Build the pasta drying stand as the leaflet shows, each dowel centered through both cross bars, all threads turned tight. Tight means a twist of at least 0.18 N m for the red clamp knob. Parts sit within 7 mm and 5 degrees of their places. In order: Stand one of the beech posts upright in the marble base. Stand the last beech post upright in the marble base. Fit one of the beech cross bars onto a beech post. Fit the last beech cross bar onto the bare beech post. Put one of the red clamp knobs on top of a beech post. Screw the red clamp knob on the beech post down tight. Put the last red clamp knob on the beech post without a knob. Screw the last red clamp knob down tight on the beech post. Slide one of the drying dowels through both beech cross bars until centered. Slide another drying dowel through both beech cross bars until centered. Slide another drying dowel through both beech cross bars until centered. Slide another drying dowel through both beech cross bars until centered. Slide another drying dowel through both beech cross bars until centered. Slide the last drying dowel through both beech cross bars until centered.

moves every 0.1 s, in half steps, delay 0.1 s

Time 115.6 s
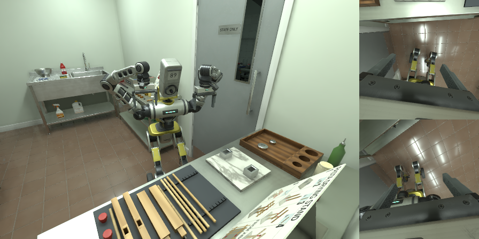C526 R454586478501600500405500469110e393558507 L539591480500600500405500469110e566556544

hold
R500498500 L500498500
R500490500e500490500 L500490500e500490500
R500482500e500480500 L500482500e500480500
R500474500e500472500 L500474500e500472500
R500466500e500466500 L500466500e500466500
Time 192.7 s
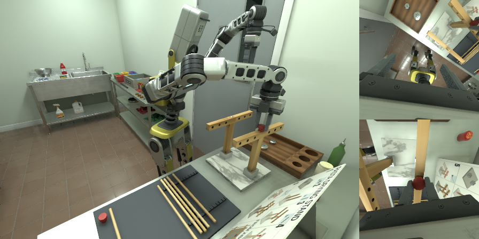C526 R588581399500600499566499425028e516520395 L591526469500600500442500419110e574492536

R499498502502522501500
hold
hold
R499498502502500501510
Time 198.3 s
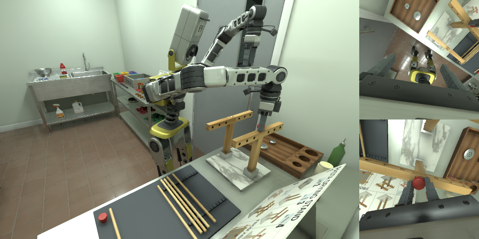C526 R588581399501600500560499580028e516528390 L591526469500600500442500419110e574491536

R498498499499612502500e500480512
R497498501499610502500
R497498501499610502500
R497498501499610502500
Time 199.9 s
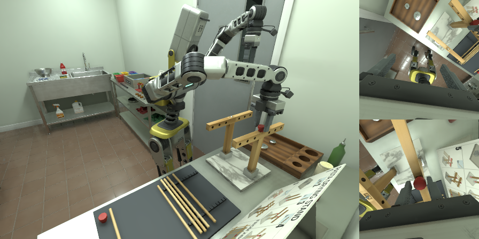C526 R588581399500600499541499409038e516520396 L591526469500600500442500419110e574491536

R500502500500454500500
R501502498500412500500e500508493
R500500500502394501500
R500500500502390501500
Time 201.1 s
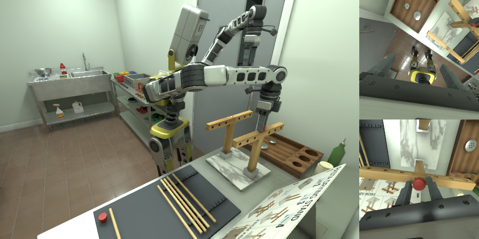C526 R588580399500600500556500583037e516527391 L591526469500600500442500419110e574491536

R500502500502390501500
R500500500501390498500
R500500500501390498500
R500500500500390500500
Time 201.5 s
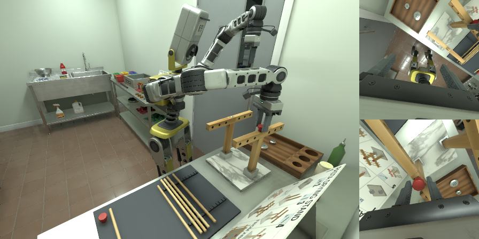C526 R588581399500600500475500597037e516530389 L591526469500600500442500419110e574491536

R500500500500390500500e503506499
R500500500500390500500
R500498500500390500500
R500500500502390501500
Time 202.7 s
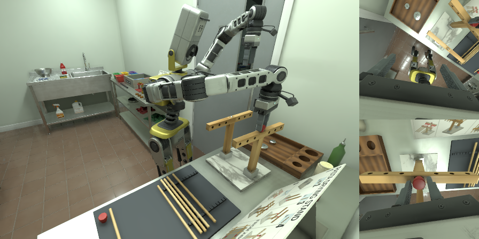C526 R588581399500600500426500432037e517535388 L591526469500600500442500419110e574491536

hold
hold
hold
R500500500500508500500
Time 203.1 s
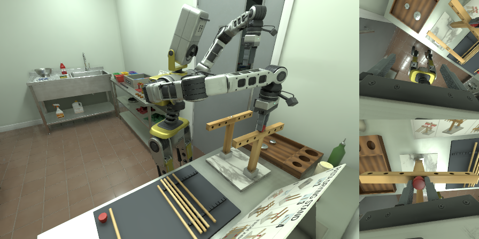C526 R588581399500600500427500432028e517535388 L591526469500600500442500419110e574491536

R500500500500544500500
R500500500500582500500
R500500500500600500500
R500500500500604500500
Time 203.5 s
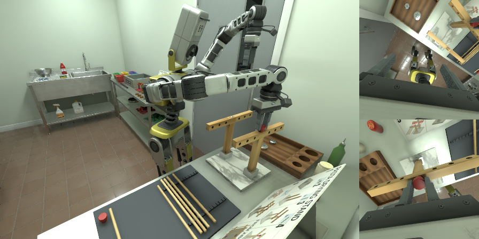C526 R588581399500600500405500468028e517535388 L591526469500600500442500419110e574491536

R500500500499604502500
R500500500499602502500e500488504
R498500499499602502500
R498500499500604500500
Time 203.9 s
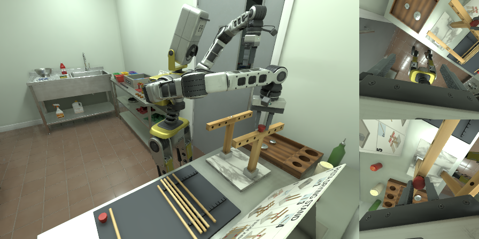C526 R588581399500600500410500544028e517533389 L591526469500600500442500419110e574491536

R497500501500604500500
R499500502499604502500
R500500500501602503500e499484509
R500500500500602500500
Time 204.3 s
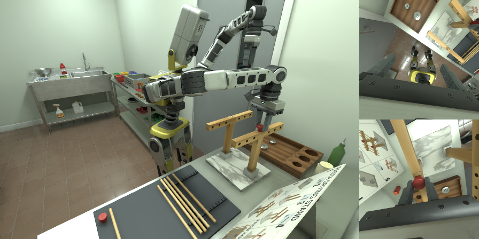C526 R588581399501600500459500591028e516531389 L591526469500600500442500419110e574491536

R500500500500604500500
R500500500500604500500
R500500500500602500500
R500500500499602502500
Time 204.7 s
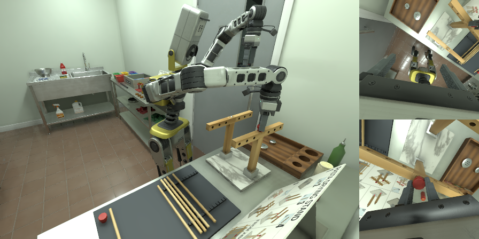C526 R588581399501600500545500589028e516528390 L591526469500600500442500419110e574491536

R500500500499604502500
R498500499499604502500
R498500499499604502500
R497500501499604502500e501480513
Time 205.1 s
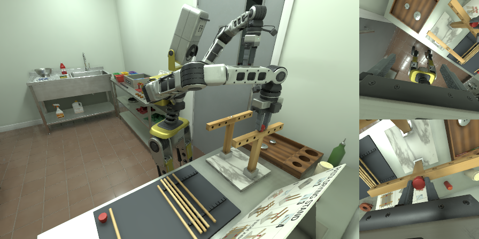C526 R588581399501600500595499532028e516526391 L591526469500600500442500419110e574491536

R499500502499602502500
R499500502499596502500
R499500502501562503500
R500500500
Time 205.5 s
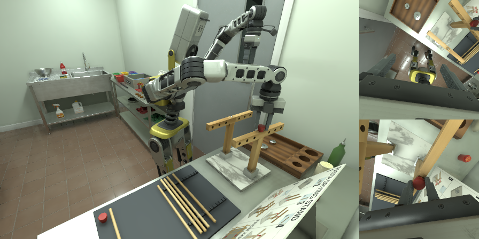C526 R588581399501600499593499463028e515523393 L591526469500600500442500419110e574491536

R500500500500506500500
hold
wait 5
R501502498
hold
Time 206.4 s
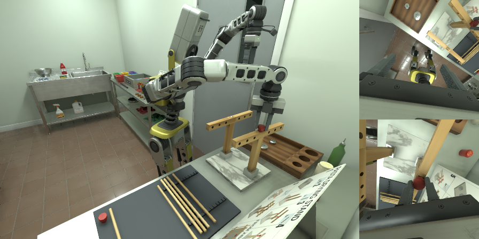C526 R588581399500600500591500458028e516523394 L591526469500600500442500419110e574491536

hold
R500502500500524500500
R500502500500544500500
R500502500500534500500
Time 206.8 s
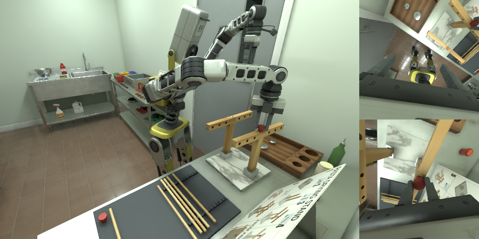C526 R588581399500600500588500453028e516522394 L591526469500600500442500419110e574491536

hold
hold
R500502500500504500512
hold
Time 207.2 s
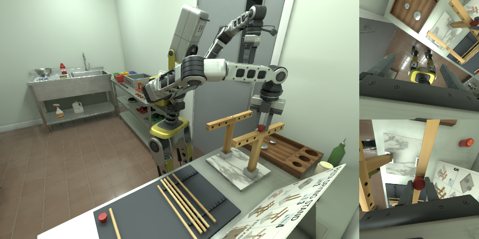C526 R588581399500600500581500441028e516522394 L591526469500600500442500419110e574491536

hold
hold
R500494500
R500476500
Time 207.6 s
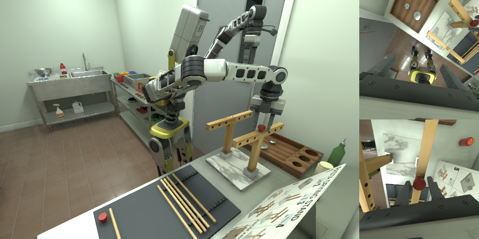C526 R588581399500600500580500440040e516522394 L591526469500600500442500419110e574491536

R498456499
R489454495
R475462491
R452480479498500499500
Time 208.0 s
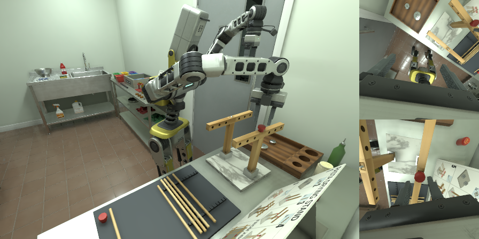C526 R586573398500600500580500440040e515519395 L591526469500600500442500419110e574491536

R429496466499500497503
R408508458500500496500
R395516456
R391524456501500498500
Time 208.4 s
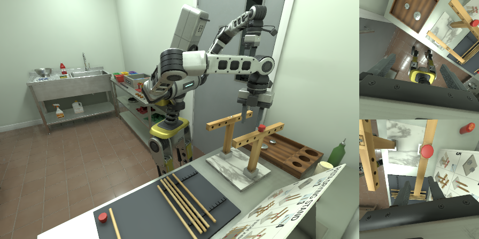C526 R569572390503600499580497440043e499516387 L591526469500600500442500419110e574491536

R392532457501502498500e388518463
R394538458
R395542461500500500500e391554470
R396544462500500500500e390572474
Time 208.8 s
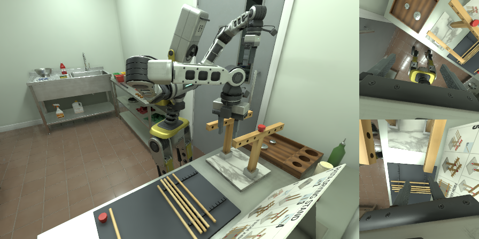C526 R548578382505600500579496439043e474521378 L591526469500600500442500419110e574491536

R396546462500502500500e393582486
R395548463500502500500
R395550463500502500500
R398550463500502500500
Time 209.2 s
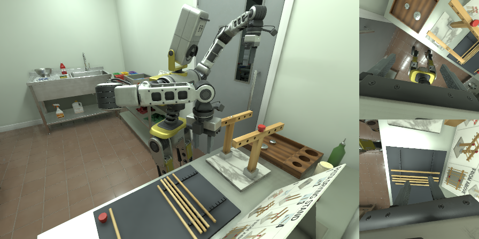C526 R522590373506600500579495438043e450538375 L591526469500600500442500419110e574491536

R397552464
R397552464501502503500
R397550464501504503500
R397550464
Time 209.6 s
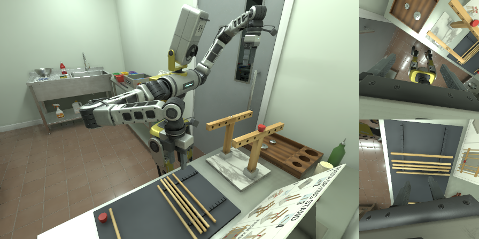C526 R499602365506600500578496437043e430558382 L591526469500600500442500419110e574491536

R394550465501502503500e441548562
R394550465500504504500e445530562
R394548465e454524561
R394548465499502502500e464524555
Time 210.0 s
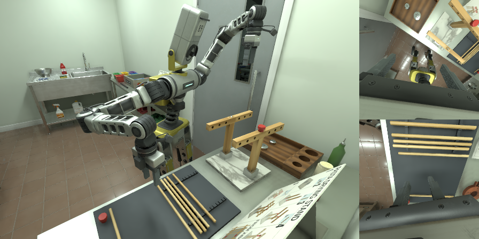C526 R479611358504600500576497436043e416569396 L591526469500600500442500419110e574491536

R394548465500502504500e470520550
R395548468500502504500e476516544
R396548469500502504500e482510536
R404544471500504504500e488508526
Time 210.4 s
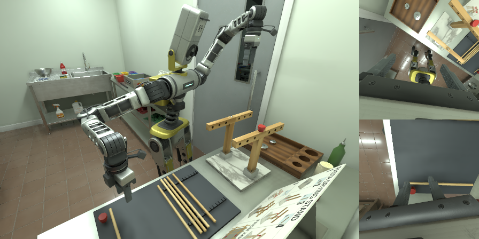C526 R455622351502600500576498435043e409574407 L591526469500600500442500419110e574491536

R416538475e494508517
R438528482
R461518487499500502500
R480508494
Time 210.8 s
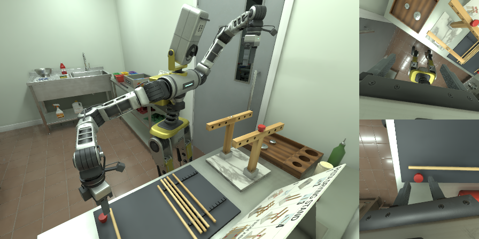C526 R436631345501600500574500433043e408576412 L591526469500600500442500419110e574491536

hold
hold
hold
R503522499
R503544499
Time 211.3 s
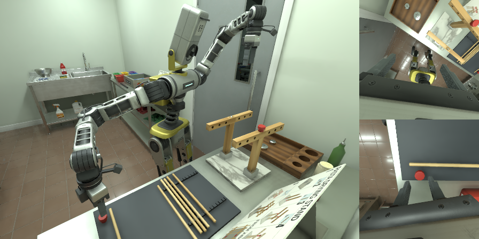C526 R434632345500600500574500433043e407575412 L591526469500600500442500419110e574491536

R501546498e505510496
R501540498e506514499
R501532498
R500524500
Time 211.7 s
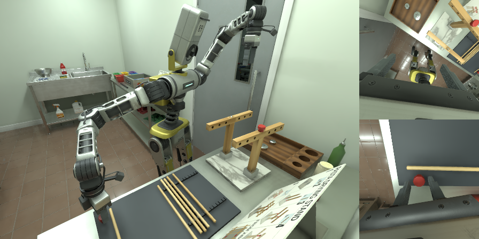C526 R435640344500600500574500433043e408577411 L591526469500600500442500419110e574491536

R500512500
R500504500
hold
hold
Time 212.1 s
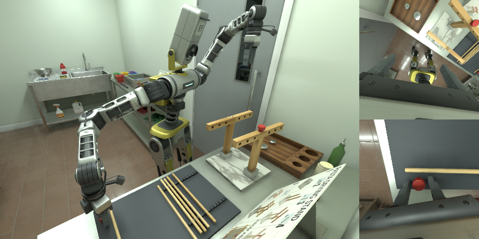C526 R435644344500600500574500433043e409578411 L591526469500600500442500419110e574491536

R500500500500500500460
R500500500500500500460
R500500500500500500462
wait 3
R502472501
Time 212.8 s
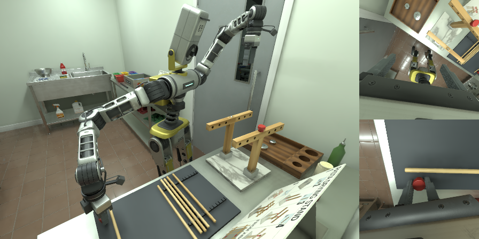C526 R435644344500600500574500433028e409578411 L591526469500600500442500419110e574491536

R503446502500496500500
R513438509500486500500e494490506
R525442516500472500500e493496510
R539452525498454499500e493490507
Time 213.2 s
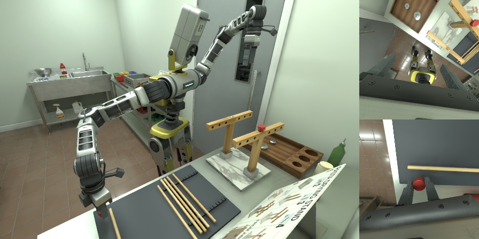C526 R436635345500600500578500437028e408576412 L591526469500600500442500419110e574491536

R550460533498440499500e494490506
R559460538498432499500e496490502
R562460540500428500500e500492496
R565460540500428500500e501490491
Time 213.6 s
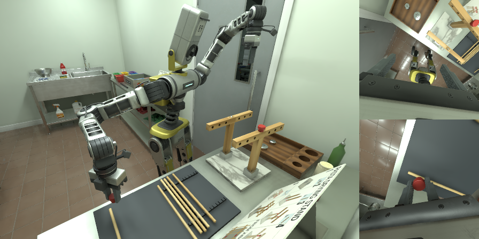C526 R447625352501600498597499475028e406574413 L591526469500600500442500419110e574491536

R567458541498428499500e503488488
R567458543498428499500e506490483
R568458542497428501500e513488473
R570458543499430502500e513476465
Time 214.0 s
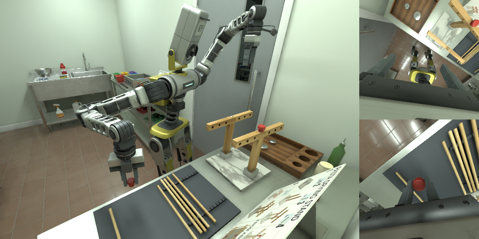C526 R461616361502600497595499530028e407571410 L591526469500600500442500419110e574491536

R572458544499430502500e517466459
R573458545499428502500
R573458545500428500500
R573458545500430500500
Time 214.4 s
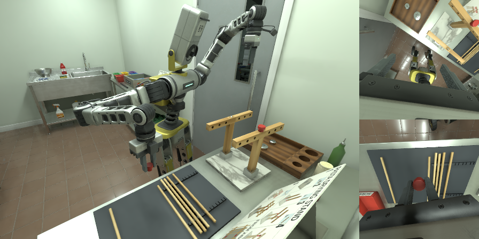C526 R475607370502600496570501571028e411565401 L591526469500600500442500419110e574491536

R573458545499430502500
R573458545497428501500
R573460545499428502500
R572462547499430502500
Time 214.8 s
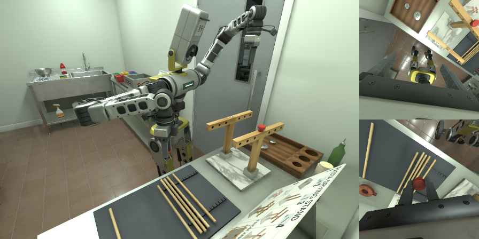C526 R493597381503600496515504599028e422559388 L591526469500600500442500419110e574491536

R572462547499430502500
R572462547499428502500e582450458
R571464546499428502500
R569466544499430502500
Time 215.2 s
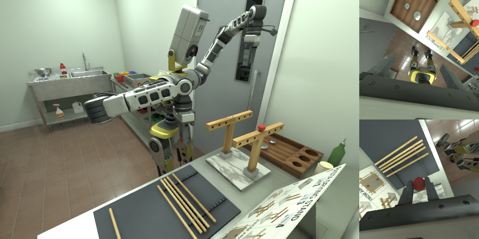C526 R509588392503600496461505592028e440550377 L591526469500600500442500419110e574491536

R568468546500430504500
R569470547501428503500
R567472548501428503500e589460495
R565474547501428503500e586460503
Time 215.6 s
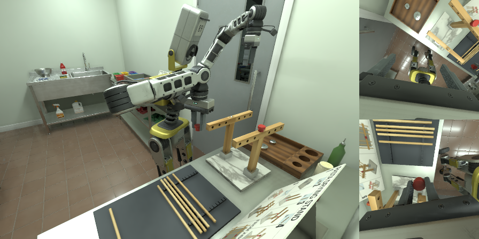C526 R525581402502600497418504558028e460539372 L591526469500600500442500419110e574491536

R566476545501428503500
R565478547502428501500
R563482546502428501500
R563484546502428501500
